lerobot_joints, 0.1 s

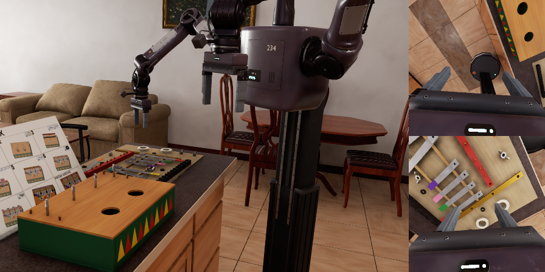R joints 14 116 -65 92 -40 24 85, 223 -654 172, 0 1 -100, 0 -100 -1, 74. L joints 143 32 -131 103 -73 40 151, 477 185 411, 0 0 -100, 0 -100 0, 110. Torso joints 918. Base. Camera 1084 858 548, -62 -75 -24, -78 63 5
{"right_j1.pos": 14.1, "right_j2.pos": 116.3, "right_j3.pos": -64.9, "right_j4.pos": 92.4, "right_j5.pos": -40.2, "right_j6.pos": 23.9, "right_j7.pos": 84.7, "right_grip.pos": 67, "left_j1.pos": 143.0, "left_j2.pos": 31.7, "left_j3.pos": -130.9, "left_j4.pos": 103.2, "left_j5.pos": -72.5, "left_j6.pos": 40.1, "left_j7.pos": 151.5, "left_grip.pos": 100, "t1.pos": 918.1, "forward.pos": 0.0, "left.pos": 0.0, "turn_left.pos": 0.0}

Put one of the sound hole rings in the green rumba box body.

{"right_j1.pos": 12.8, "right_j2.pos": 111.3, "right_j3.pos": -70.1, "right_j4.pos": 83.6, "right_j5.pos": -35.3, "right_j6.pos": 26.1, "right_j7.pos": 81.1, "right_grip.pos": 67, "left_j1.pos": 143.0, "left_j2.pos": 31.7, "left_j3.pos": -130.9, "left_j4.pos": 103.1, "left_j5.pos": -72.5, "left_j6.pos": 40.1, "left_j7.pos": 151.5, "left_grip.pos": 100, "t1.pos": 918.1, "forward.pos": 0.0, "left.pos": 0.1, "turn_left.pos": 0.0}
